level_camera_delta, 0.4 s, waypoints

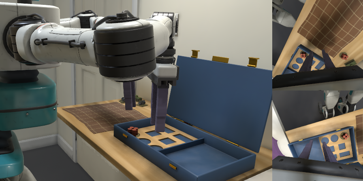R 66 257 706, 0 100 0, -16 0 99, 44. L -10 280 952, 10 99 -8, 23 6 97, 38. Base. Camera 364, 1 23 97, 100 -3 0

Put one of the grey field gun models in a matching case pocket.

R500500500500500500500 L483500660490465505504 B500500500
